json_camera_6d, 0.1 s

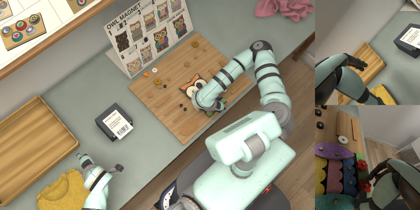R 249 22 1516, -15 31 94, 99 6 14, 16, tips 14 20 91, 14 59 91, 6 37 56. L -235 221 1201, -1 38 93, 67 69 -27, 81, tips 13 10 103, 18 -89 104, 3 -90 105. Base. Camera 1431, 2 -38 -93
{"right": {"position": [0.249, 0.022, 1.516], "rotation": [0.016, -0.950, 0.311, 0.988, 0.063, 0.140], "gripper": 0.016, "thumb": [0.014, 0.020, 0.091], "index": [0.014, 0.059, 0.091], "middle": [0.006, 0.037, 0.056]}, "left": {"position": [-0.235, 0.221, 1.201], "rotation": [0.740, -0.619, 0.264, 0.673, 0.688, -0.272], "gripper": 0.081, "thumb": [0.013, 0.010, 0.103], "index": [0.018, -0.089, 0.104], "middle": [0.003, -0.090, 0.105]}, "base": [0.000, 0.000, 0.000]}

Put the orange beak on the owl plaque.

{"right": {"position": [0.250, 0.022, 1.515], "rotation": [0.016, -0.950, 0.311, 0.988, 0.063, 0.140], "gripper": 0.021, "thumb": [0.013, 0.016, 0.090], "index": [0.013, 0.062, 0.091], "middle": [0.006, 0.037, 0.060]}, "left": {"position": [-0.235, 0.221, 1.201], "rotation": [0.740, -0.619, 0.264, 0.673, 0.688, -0.273], "gripper": 0.081, "thumb": [0.013, 0.010, 0.103], "index": [0.018, -0.089, 0.104], "middle": [0.003, -0.090, 0.105]}, "base": [0.000, 0.000, 0.000]}
